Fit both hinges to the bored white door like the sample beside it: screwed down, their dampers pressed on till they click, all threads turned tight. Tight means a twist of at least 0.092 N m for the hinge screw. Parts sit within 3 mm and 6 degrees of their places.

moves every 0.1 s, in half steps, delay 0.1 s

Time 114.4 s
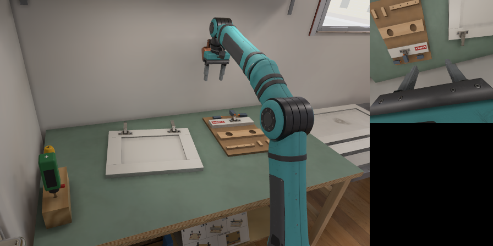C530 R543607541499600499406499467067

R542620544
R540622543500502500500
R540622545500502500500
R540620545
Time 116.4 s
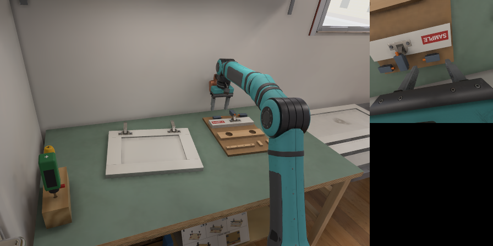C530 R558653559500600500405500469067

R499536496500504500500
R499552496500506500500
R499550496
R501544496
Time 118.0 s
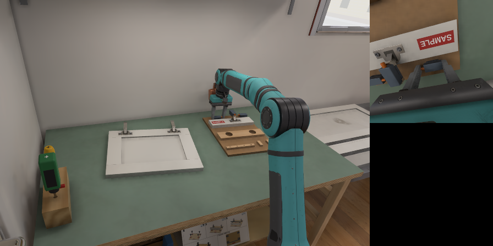C530 R558665558499600500404500472051

hold
hold
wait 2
R499478498
R495456495500504500500
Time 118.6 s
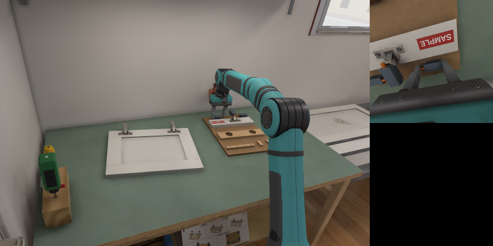C530 R558665559500600500404500473051

R477430485500524500500
R456418473500548500500
R435432462500568500500
R424454457500576498500
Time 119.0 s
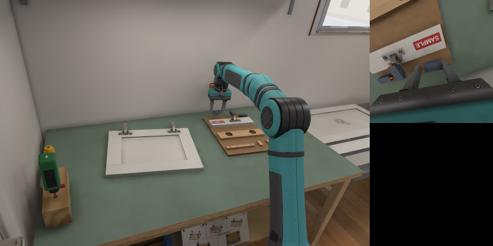C530 R553655556499600500401499489051

R414480451500578500500
R405490448500576500500
R398494443500576500500
R397496443500576500500
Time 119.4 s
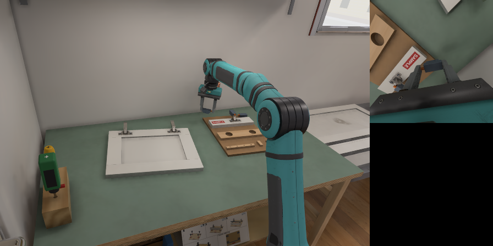C530 R539651548500600500406500534051

R397498442500578500500
R399498443501578502500
R398496441498578501500
R400498442499576501500
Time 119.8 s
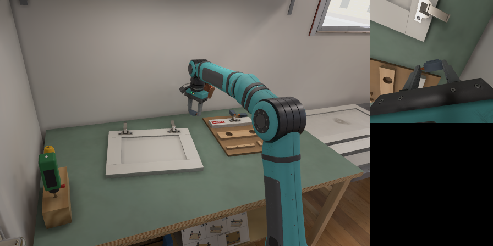C530 R521651539500600501431500572051

R404500446499576502500
R411502449500574500500
R420512455500558500500
R434522461500540500500
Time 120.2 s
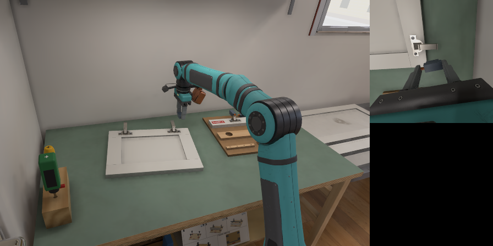C530 R507651531500600500463500593051

R455522475
R478512487500508502500
hold
hold
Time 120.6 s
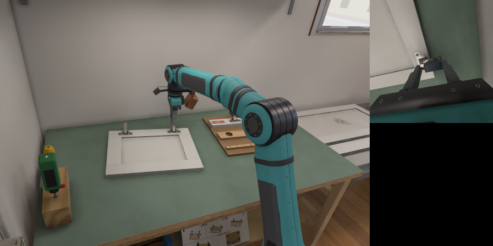C530 R498655526501600500480500598051

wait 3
R502498498
R504498499
hold
hold
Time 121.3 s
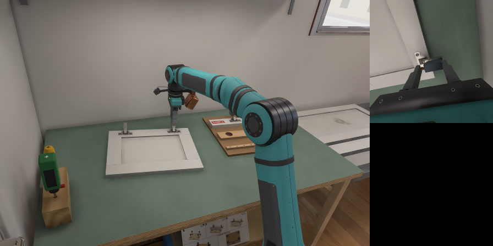C530 R498655526500600500480500598051

hold
R500506500
R502514498
R502520498
R502520498
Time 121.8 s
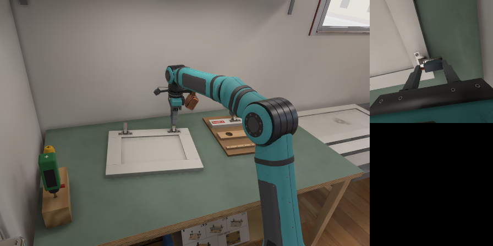C530 R498656526500600500480500598051

R500518498
R500520498
R500526498
R500536498
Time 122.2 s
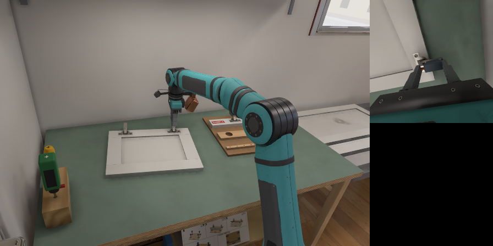C530 R498659526500600501480499598051

R500540500
R500540500
R500542500
hold
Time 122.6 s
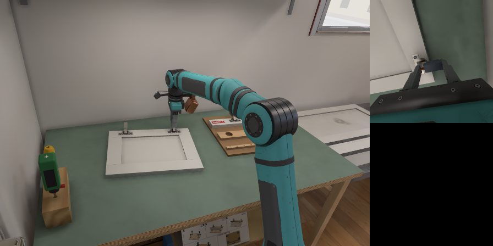C530 R498660526500600501480499598051

R502534500
R502522500
R502508500
R502496500
R502492500
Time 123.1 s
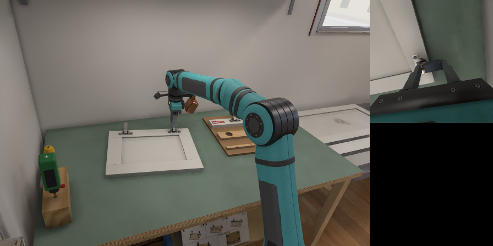C530 R498660526499600502481498598051

R502492498
R503492496
hold
hold
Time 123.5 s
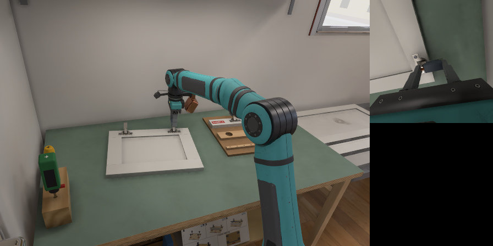C530 R498660526500600500480500598051

hold
hold
R502506498
R502516498
R502524498
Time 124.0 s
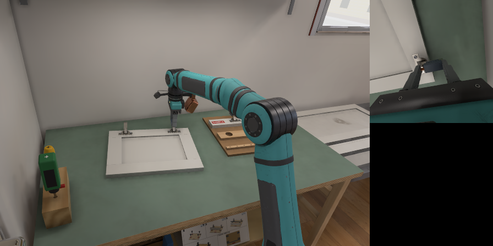C530 R498660526500600500480500598051

R500532498
R500542498
R503548496
R503550496
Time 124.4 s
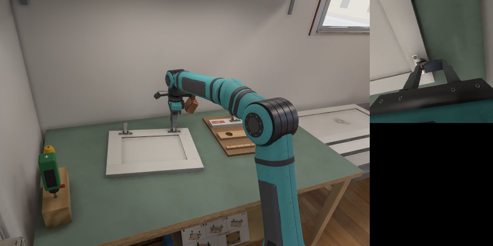C530 R498660526499600502481498598051

R503548496
R503536496
R503522496
R503508496
R503494496
R503492496
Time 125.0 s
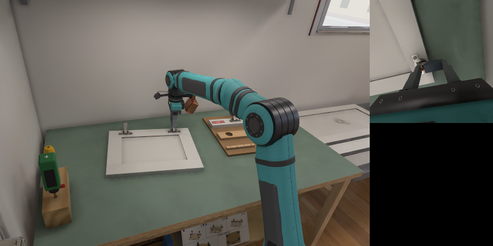C530 R498661526499600503481497598051

hold
hold
hold
hold
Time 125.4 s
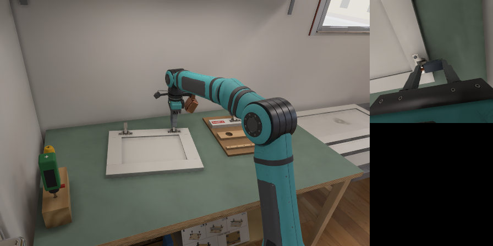C530 R498660526500600500480500598051

R503496496500500500511
hold
R500496498
hold
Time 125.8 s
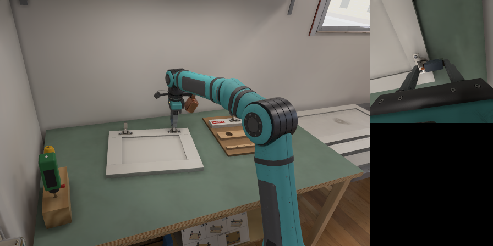C530 R498660526500600500480500598062

R500494500
R502482500
R502470500
R500472500
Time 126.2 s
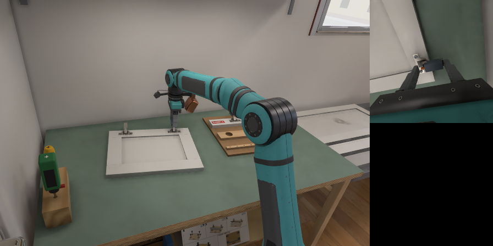C530 R498659526500600500480500598062

hold
hold
hold
R502498498500500500460
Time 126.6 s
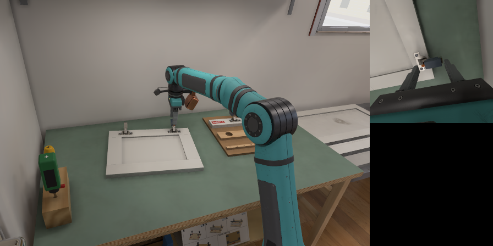C530 R498656526500600500480500598062

R502498498500500500460
R502496498500500500465
hold
R500498498
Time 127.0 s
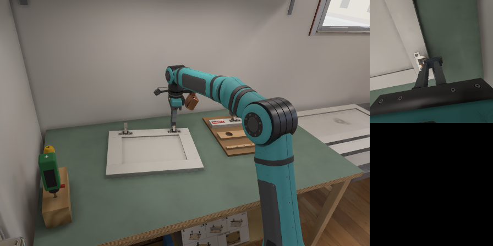C530 R498656526500600500480500598015

R502504500
R502508500
R502512500
R502512498
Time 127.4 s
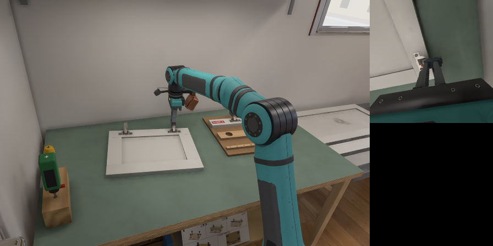C530 R498657527500600500480500598013

R502514498
R502518498
R500524498
R500528500
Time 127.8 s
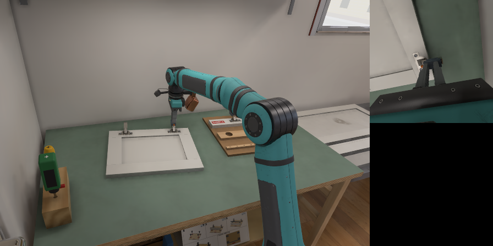C530 R498658527500600500480500598013

hold
hold
hold
R500506498
R504484501
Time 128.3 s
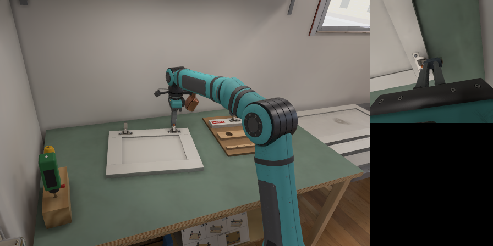C530 R498658527500600500480500598012

R515462505500500498500
R534444513503500495500
R568448526504500491500
R598470542505498487500
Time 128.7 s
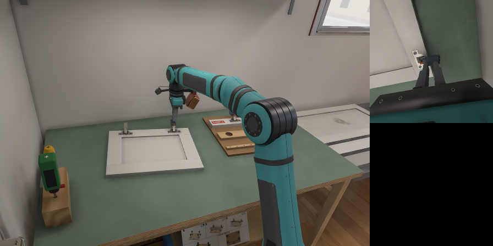C530 R500654528501600500480500598013

R620488555504498482500
R629496561504498480523
R629496559504498480500
R629496558504498480500
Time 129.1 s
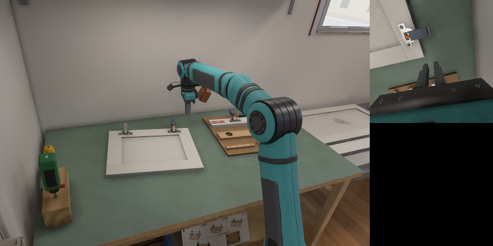C530 R518650536510599502479500598023

R631496559505498478500
R630496559507498479500
R628496559507498479500
R628494559507498479500
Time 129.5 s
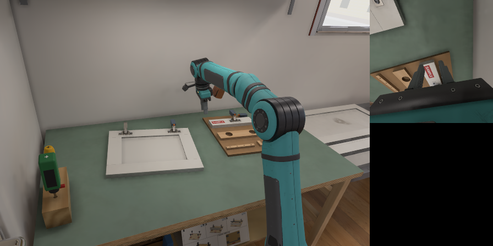C530 R540650546521598505478500598036

R628494558505498479500
R628496558505498479500
R630496559505498481500
R628494559505498481500
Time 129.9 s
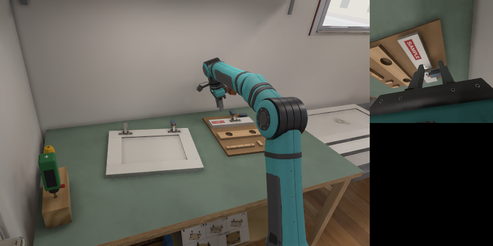C530 R559650555531595507477500597036

R618496555505498481500
R606502548505498481500
R585520539506498485500
R563536528
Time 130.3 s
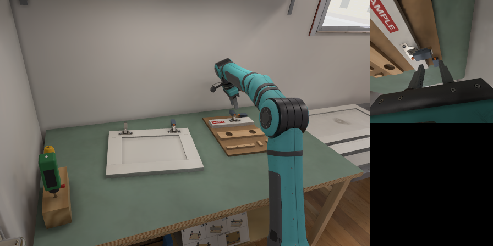C530 R582650566542590510476500597036

R537536516
R517518506500500498500
hold
hold
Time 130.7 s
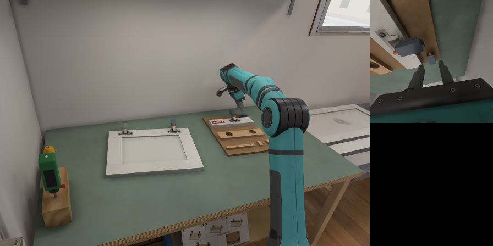C530 R591655570545589511475500597036

hold
hold
hold
R497496497
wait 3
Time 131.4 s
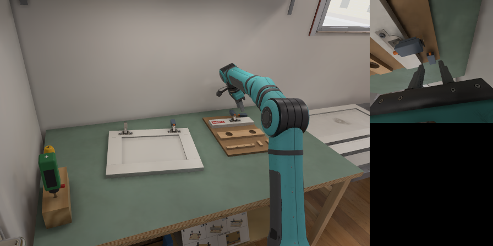C530 R590655570545588511475500597036

hold
R509514498
R520532501500502500500
R526544503500504500500
R526544502
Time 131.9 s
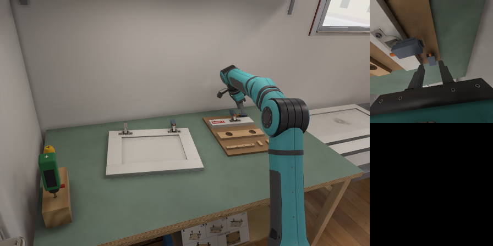C530 R592657570545588511476500597036

R522536501
R518528500
R510518500
R504508499
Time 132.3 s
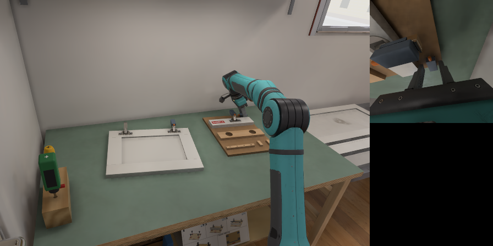C530 R596665571545589511477500597036

hold
hold
R499496498500500500464
hold
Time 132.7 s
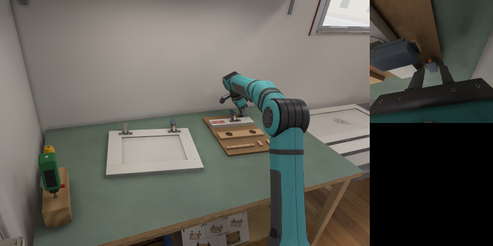C530 R597666571545588511477500597036

hold
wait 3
R500478498
R497454497
R485418494502488500500
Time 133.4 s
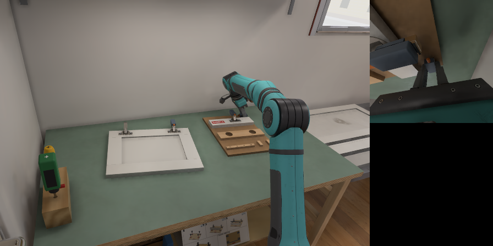C530 R596666571545589510477500597020

R468400488500478498500
R443408480500468498500
R419434470500466500500
R397468462500464500500
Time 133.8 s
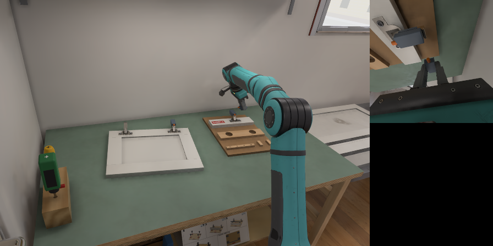C530 R592651570544588515467500595020

R382484457502464501500
R373492454500464500500
R369496453502464501500
R368498451499464502500
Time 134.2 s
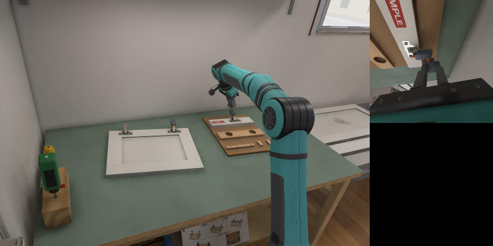C530 R574648564541588524448500586020

R367496451499464502500
R369496451499464502500
R368496451500464500500
R368498450501464501500
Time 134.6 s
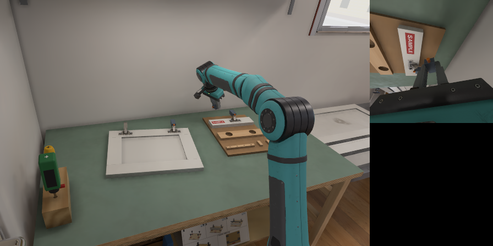C530 R551648556535588532432501573020

R367498450501466501500
R368498450500466503500
R368496450498464501500
R368496451498464501500
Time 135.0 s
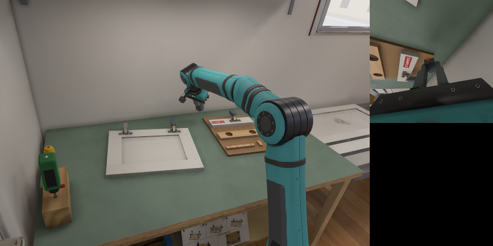C530 R529648548527588539418500557020

R369498452500464500500
R368498451501464502500
R367498451501464502500
R369498451499464503500
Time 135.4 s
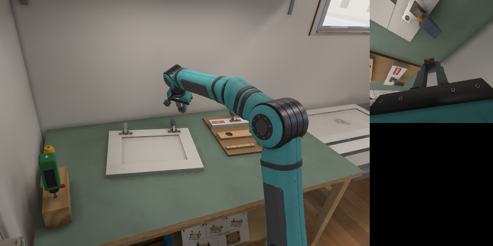C530 R506648540519588543408501539020

R368498452498464501500
R369498452499464502500
R368496450500464502500
R370496449500466502500
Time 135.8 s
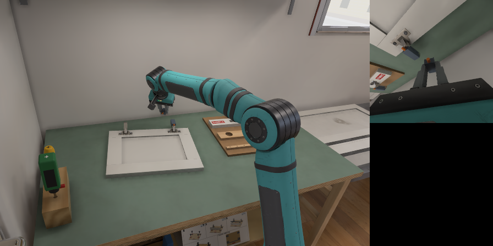C530 R483648532509588546402501518020

R370498449500466502500
R372498452500464502500
R374500452500464502500
R389508458500468500500
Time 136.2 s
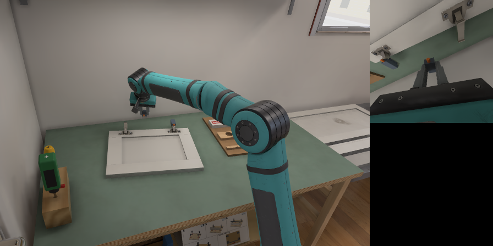C530 R461648523499588547400500498020

R409518463500476500500
R436536476
R464546484500492502500
R485536491
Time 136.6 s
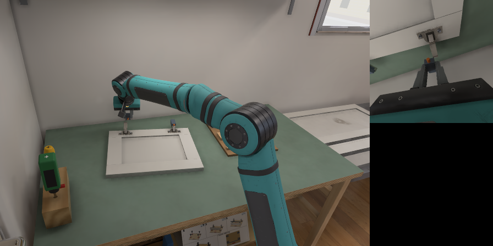C530 R444651517493588546402501482020

hold
hold
hold
hold
hold
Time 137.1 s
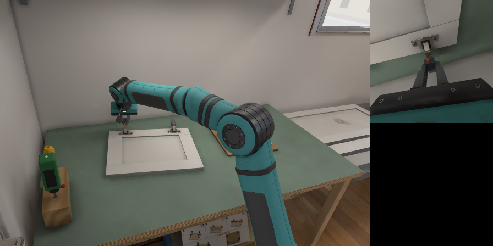C530 R441656516491588546402500481020

R504496501
R506496503
hold
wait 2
R502506500
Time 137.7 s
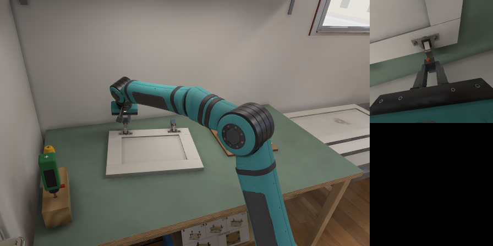C530 R442656516491588546402500481020

R502512502
R502518502
R502518502
R502518500
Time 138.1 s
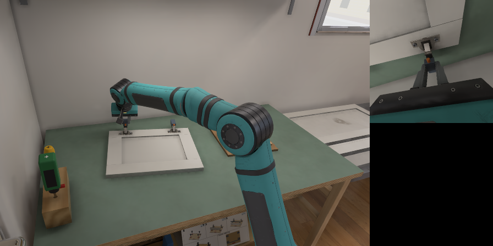C530 R442658517491588546402500481020

R502518500
R502520498
R502522498
R502532500
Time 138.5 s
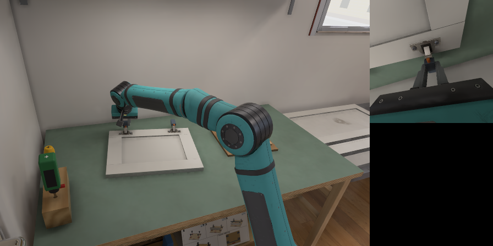C530 R442660517491588547402500481020

R502542500
R502544500
hold
R502534500
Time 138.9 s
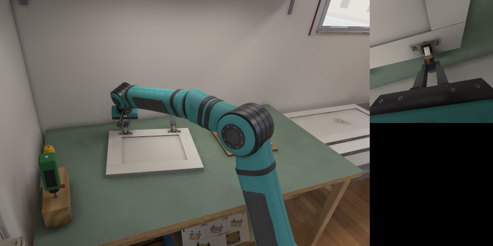C530 R442661517490587548402499481020

R502522500
R502508500
R502496500
R502492498
hold
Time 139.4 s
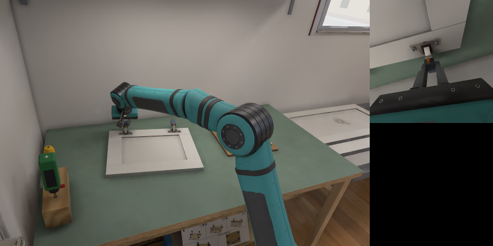C530 R442661517491588547402500481020

hold
hold
R504494499500500500500
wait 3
R502494498500500500513
hold
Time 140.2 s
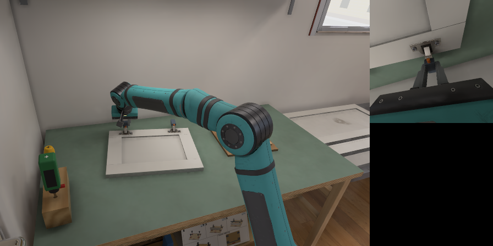C530 R442661517491588547402500480020

R502496498
hold
hold
hold
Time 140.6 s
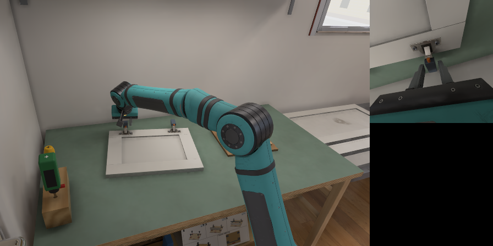C530 R442660517491588547402500481033

R505464483498502500500
R511432465
R519400445
R527390436
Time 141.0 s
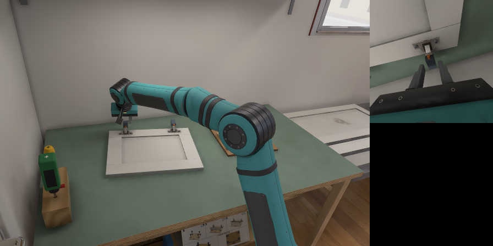C530 R442654514491588546402500481033

R532388429
R532390427498500500526
R531400431
R527418444
